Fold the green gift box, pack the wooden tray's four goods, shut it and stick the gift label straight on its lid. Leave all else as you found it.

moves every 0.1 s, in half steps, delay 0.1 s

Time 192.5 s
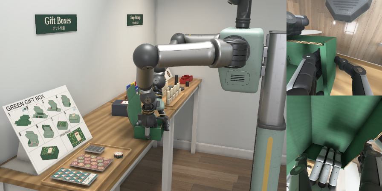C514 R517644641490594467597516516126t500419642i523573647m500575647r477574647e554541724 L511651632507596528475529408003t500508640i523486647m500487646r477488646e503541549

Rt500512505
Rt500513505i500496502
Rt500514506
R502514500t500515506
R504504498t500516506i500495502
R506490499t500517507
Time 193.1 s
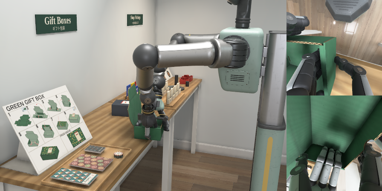C514 R516644641490594467597516516126t500419642i523575647m500575647r477574647e554541724 L511652632507596528475529408003t500507640i523485647m500486646r477488646e503541548

R510474499t500517507e495474491
R514460503t500514505i500496501
R517452514t500499500i500501499 L506508499
R522454524500500498500t500494497m500498500r500498500 L506506499496500500500
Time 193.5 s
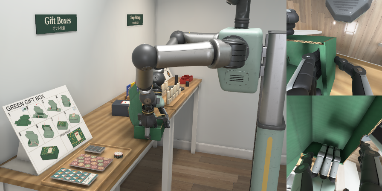C514 R518639641493594468598512517123t500434649i523570648m500575647r477574647e554537724 L511652632507596528475529408003t500507640i523485647m500486646r477488646e503541548

R527462537496512500500t500496496i500499498m500494500r500495500 L506504501484502503500
R532470543492524499500t500501497i500494499m500491500r500492500 L506502503469502505500
R536476549490530499500t500506498i500491499m500490499r500490500 L506502505463500507500
R536478549490530499500t500509499i500490500m500490500r500489500 L504502504465500507500i500509497m500507498
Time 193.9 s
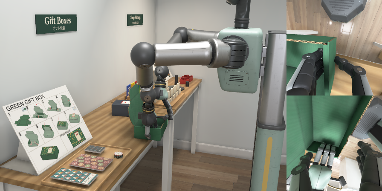C514 R523630648491594466599512507119t500432646i523568647m500568647r477569647e561533734 L511651632505598518474518405004t500508641i523486647m500486646r477487646e502539557

R536480547490532501500t500508500i500490500m500490500r500489500 L500502502476504504500
R536482547490532501500t500507500i500489500m500489500r500489500 L498504500490506501500
R536486547490530499500t500506500i500489500m500489500r500489500e573504555 L492504497498510500500
R534490547490530499500t500506500i500489500m500489500r500489500e576504549 L488504497500514500500e499494510
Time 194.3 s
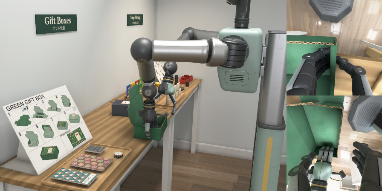C514 R530626659482591462598512483098t500440646i523556647m500556647r477555647e576534748 L511651632502600501472501404005t500509642i523486647m500487646r477488646e501537570

R532494549490532499500t500507500i500489500m500489500r500489500e580506547 L488504497500514500500
R534496551490532501500t500508500i500489500m500489500r500489500 L488504499500514500500
R534500551492530501500t500509500i500488500m500489500r500488500 L490504499498512500500t500490496i500507498m500505498r500505498
R534504551492530499500t500509499i500495500m500495500r500495500 L494504499498508500500t500493497i500506499m500504499r500504499
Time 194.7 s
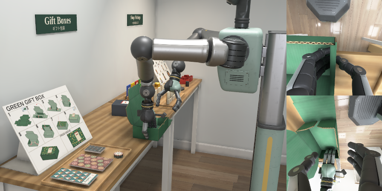C514 R537624670473588461591510459078t500447646i523543647m500543647r477542647e594535758 L509651633503600501462502407005t500509642i523486647m500487646r477488646e501535571

R532508551490530499500t500510499i500495500m500495500r500495500 Lt500497499i500502500m500501500r500501500
R530512551490532501500t500510500i500496500m500496500r500497500 Lt500501500i500500499m500499500r500499500
R530514551490532501500t500510500 Li500500499
R530518551490530499500t500502500 Lt500501500i500499500m500499500r500499500
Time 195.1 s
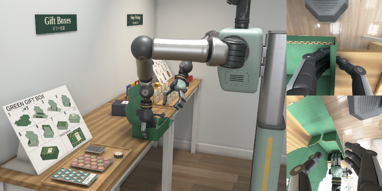C514 R544625682463585462579506439061t500457645i523535647m500536647r477535647e615539764 L508651633503600500459501409006t500510642i523485647m500486646r477487646e501535572

R526520549492530499500t500506499i500495499m500495499r500495499 L500496500500500502500t500501500i500499500m500499500r500499500
R524522546492532501500t500502500i500499500m500499500r500499500 L500490502500498504500t500503500i500497500m500497500r500497500
R526526547490532501500i500499500m500499500r500499500 L498490504t500509501i500493500m500493500r500493500
R524528548490530501500t500502500i500502500m500501500r500501500 L498496504500498502500t500515502i500491500m500490500r500490500
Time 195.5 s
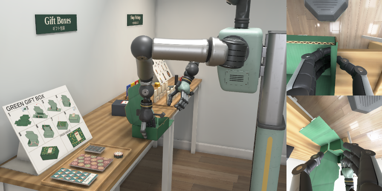C514 R549630693455583466562501421051t500463645i523531646m500532646r477532646e634543765 L507651633501600500460500409010t500512643i523484647m500485646r477486646e502535573

R520530546490530501500r500501500 L497498506498498504500t500516502i500489500m500488500r500487500
R518532544490532501500 L497498506498498504500t500516501i500488499m500488500r500487500
R518536544492532499500 L498498504t500514501i500488500m500488500r500487500
R516538542492532499500 L496498504500496502500t500514500i500488500m500488500r500488500
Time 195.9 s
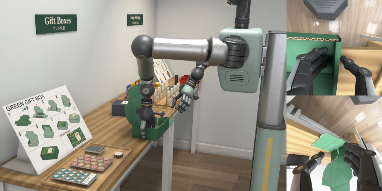C514 R554637704447580471542495409050t500464645i523533647m500533647r477533647e648544763 L507650635499600499461499408037t500527644i523473647m500473646r477473646e502534575

R513540539492530501500 L496498504t500513500i500488500m500488500r500488500
R513542537490530501500 L498498504500498504500t500511500i500490500m500490500r500490500
R511544535490532501500 L498498504498498504500i500494500
R509546535492532501500 L497498506498498504500
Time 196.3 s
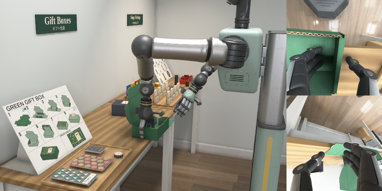C514 R556646713442578479520488403050t500465645i523533647m500533647r477533647e652545762 L506650636497600498463498407065t500542645i523459647m500459647r477459646e502534576

R505548531492532501500 L495498506500498502500
R504550524490532501500 L496498504500498502500
R500554520490532501500 L496498504500496504500
R499554516492530499500e464540501 L496498504
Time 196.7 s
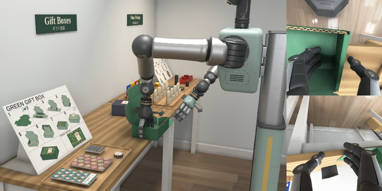C514 R558656720437577488496481402050t500465645i523533647m500533647r477533647e647548763 L505649638496600497465496407071t500545645i523457647m500456646r477456646e502534579

R495544508494524499500 L496498504498498502500
R498534502494520499500 L498498504498498502500t500498500i500502500m500502500r500502500
R496516500 L501504506500498502500t500497500i500501500m500501500
L503514506t500492500i500504500m500504500r500504500
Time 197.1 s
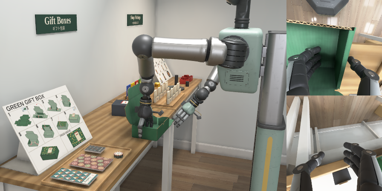C514 R557667723436577496477476406050t500465645i523533647m500533647r477533647e641555763 L504649639494600496467494406071t500545645i523457647m500456646r477456646e502534581

L504518504t500499500i500501500m500501500r500501500
L502518500t500495500i500503500m500503500r500503500
L501518494t500502500i500499501m500501500r500500501
Li500497501m500499500
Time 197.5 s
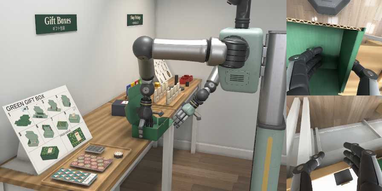C514 R557667723436576496476475406050t500465645i523533647m500533647r477533647e640555763 L504651641494600497467495406064t500541645i523461645m500460646r477459646e503536582

L499516492i500496502m500498501r500499500
hold
Li500496503
Li500495503
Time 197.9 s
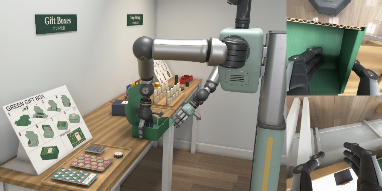C514 R557667723436577496476475406050t500465645i523533647m500533647r477533647e640556763 L504651641495600498467497406065t500542645i523461645m500460646r477459647e502537581

R500498498
Li500494503m500498501
hold
R500498498 Li500493503
L501516494
hold
R495504486502502502500 Li500492502
R489514461504506502500
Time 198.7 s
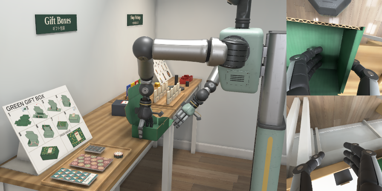C514 R557667723436577496476475406050t500465645i523533647m500533647r477533647e640556763 L504651641496600498467497406066t500543645i523461646m500459647r477459646e502536581

R483520442506508503500 Li500491502m500498500
R481522438508508503500
R481510444506504501500 Li500489502
R492490479 Li500488502
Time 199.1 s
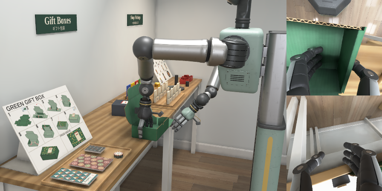C514 R554671713434575502472478407050t500465645i523533647m500533647r477531647e631565761 L504651641495600498467497406066t500543645i523462646m500459647r477459646e502536581

R500468500498500500500 Li500488502
R503454506494498499500 Li500488502
R500444504492496497500 Li500487502
R494438499492496497500
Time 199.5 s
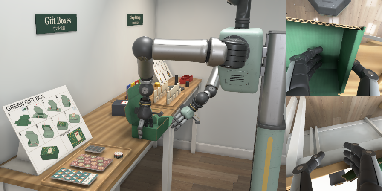C514 R553666711434576502472478407050t500465645i523533647m500533647r477533647e633563762 L504651640495600498467497406066t500543645i523461646m500459647r477459646e502536581

R491436493490498497500 Li500486502
R487436487490498495500
R480438480487494491500 Li500485502
R470440477482492482500r500501500e485464509 Lm500499500
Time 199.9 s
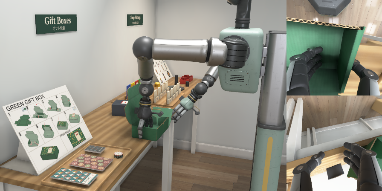C514 R551653710436577495473473408050t500465645i523533647m500533647r477533647e639554763 L504651640495600498467497406066t500543645i523461646m500458647r477459646e502536581

R466444477478492476500 Li500484502
R464448475476492472500
R465454469479492470500
R461458466483492468500 Li500483501
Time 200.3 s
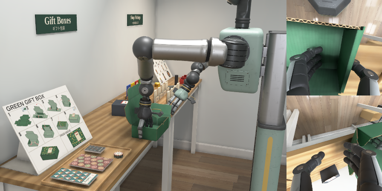C514 R545641705449583479474462411050t500465645i523533647m500533647r477533647e634548765 L504651640495600498467496406067t500543645i523461646m500458647r477459646e502536581

R459464462487492471500 Lm500501500
R461470460488494473500 Li500482501
R470478459492496479500
R476484458e437490488 Li500482501
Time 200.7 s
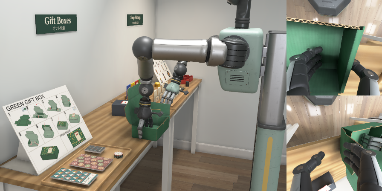C514 R537634697469589467471458414050t500465645i523532646m500533647r477533647e615545764 L504651640496600498467497406067t500543645i523461646m500458647r477459646e502536581

R485490465 Li500481501
R494496479 Lm500502500
Li500481501
Li500481501
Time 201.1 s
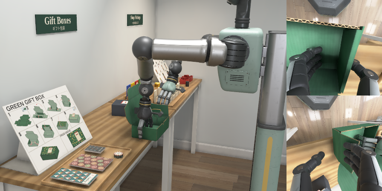C514 R533632690473590466470458414050t500465645i523532646m500533647r477533647e606544762 L504651640496600498466497406067t500543645i523460646m500458647r477459646e502536581

Ri500501500
Li500480501
Ri500502501
R500500500
hold
Li500479500
hold
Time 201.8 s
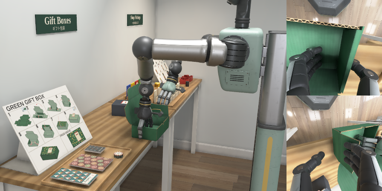C514 R533632690473590466470458414050t500465645i523534647m500533647r477533647e606544762 L504651640495600498467496406066t500543645i523460646m500459647r477459646e502536581

Ri500500499
R500502498498500500500t500501500i500498499m500499500r500499500 Lm500501499
R494502495490498497500t500503500
R487504493478494494500t500506499i500497500m500497500r500497500 Li500479501
R482508480474494500500t500511498i500495499m500494499r500494499 Lm500499500
R483512466473498506500t500511498i500494499m500493499r500493499 Lm500499501
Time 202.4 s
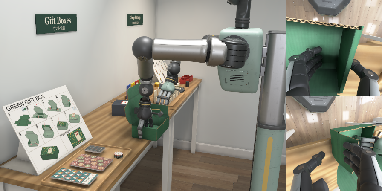C514 R532632689475587458470452417047t500467645i523531646m500532647r477532647e606545762 L504651640495600498467496406065t500543645i523459646m500460646r477459646e502536581

R487516465477500508500i500495499m500494499r500494499 Li500479501
R489518471481500506500t500496502i500503502m500502501r500501501
R490520477490500505500t500494502
R492518479498500502500r500502500 Li500478501
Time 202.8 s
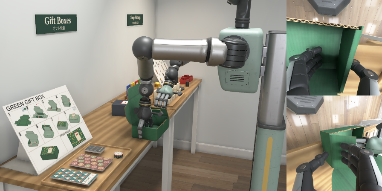C514 R529635683473578443474437427032t500476643i523524645m500525646r477526646e607551762 L504651640495600498466496406066t500543645i523459646m500459647r477459646e502536581

R494516481506500499500i500506502m500501500
R495514486514502495500t500499500r500499500
R497512488521502494500i500505502
R497512490523500492500t500502500i500500501m500499500 Li500478500
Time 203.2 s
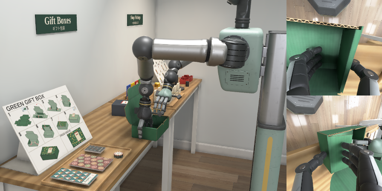C514 R527639679473579446473440425040t500470645i523528647m500528647r477528646e603552760 L504651640496600498466496406066t500543645i523459647m500459647r477459646e502536581

R499514492521500488500i500498500
R501516494520500484500t500507499i500495499m500497500r500498500e436484474 Li500478500
R501516494524500484500e429482467
R501514494527500486500i500494499m500497500r500497500 Lt500501500i500476500m500499500r500499500
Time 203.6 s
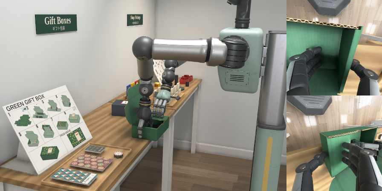C514 R527642678481589458469454417038t500472645i523529647m500527646r477527647e591550756 L504651640496600498466496406066t500543645i523459647m500459647r477459646e502536581

R501512494531500487500m500497500 L504506498504498502500t500505500i500472498m500495500r500495500
R501512494535500487500i500496499m500497499 L504490498514498499500t500508500i500467497m500492500r500492500
R501514494537500487500t500504499i500495499m500496499r500497499 L501458492523500494500t500511500i500476495m500489500r500490500e495474425
R501512494535500487500t500504499 L499426484529502491500t500512500i500502500m500488500r500489500
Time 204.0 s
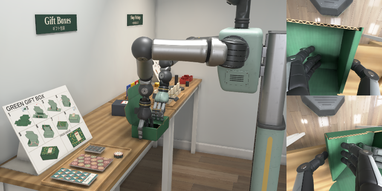C514 R527644678490597479465477409031t500475644i523526647m500525646r477525647e576547747 L504651640497600503467502406073t500546645i523436646m500455647r477455647e502536576

R503512494535500485500i500498500m500498500 L500426480521512494500t500513500i500509502m500488500r500488500
R503514494537500485500e420486408 L504442480508528497500t500512500i500508502m500488499r500488500
R500514496535502487500t500504499i500499500r500499500e425476401 L504450482502536500500t500514500i500499501m500488500r500488500
R500512498531502489500m500498500r500498500e436470404 L504452482500536500500i500493501m500489500r500489500
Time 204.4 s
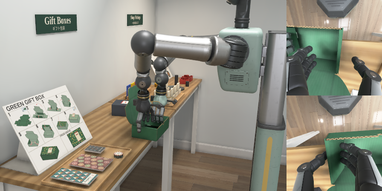C514 R527647677501600505465505407028t500477644i523523646m500522646r477523646e559544731 L504636637503598517457517411100t500559645i523436646m500441647r477441647e502528559

R502508498527500490500t500505499i500498500e448474413 L504452482500536500500t500511500i500491501r500490500
R502504498525500492500t500506499i500497500m500497500r500498500e461480420 L504456482498536498500t500506501i500494500m500493500r500493500e507486491
R502500498514500495500t500506499i500497500r500498500 L503470490498522500500i500497500r500496500e505476494
Rt500507499i500496500m500497500r500497500 L502488496500508500500t500504500e503480506
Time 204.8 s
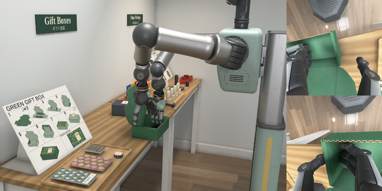C514 R527648677508596526465527410025t500479644i523522646m500521646r477521646e548538713 L504626633508598515435517426125t500572645i523427647m500429647r477428647e504521554

Rt500508498i500495499m500495499r500495499 Lm500499500e500498502
Rt500509497i500495499m500494499r500495499
Rt500510497i500494499m500494499r500494499
Rt500511496m500493498
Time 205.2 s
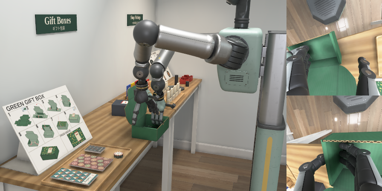C514 R527648677509596527466529411023t500480644i523521646m500520646r477520646e547538711 L504625632508598515432517428126t500576645i523426647m500426647r477426647e504519554

Rt500512495i500493498r500494498
Rr500494498 L504500502
Rt500511497i500495499m500494499
Rt500510497m500495499r500495499 L502498502
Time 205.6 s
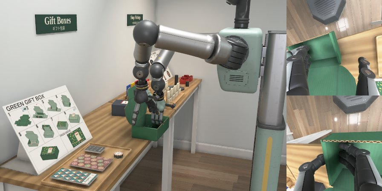C514 R527649677509596527466529411022t500480644i523520646m500520646r477519646e547538711 L504625632508598515432517428126t500576645i523426647m500426647r477426647e504519554

Rt500509497
Rt500508497i500496499r500496499
Rt500507498i500497499m500496499
R502502502t500513495i500494498m500493498r500494498
R504504504500500498500t500519492i500490497m500490497r500490497e497492494
R503504508500500496500t500520492e497490492
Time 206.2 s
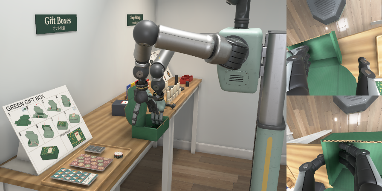C514 R527649677509596527466529411021t500480644i523520646m500519646r477519646e547538711 L504625632508598515432517428126t500576645i523426647m500426647r477426647e504519555

R503504508m500489497r500489497
R505502509496502500500t500520491i500490497r500489496
R505502509486502505500t500520491i500489497m500488496r500488496 L502498502
R505502509477500510500t500519491i500489497r500488496
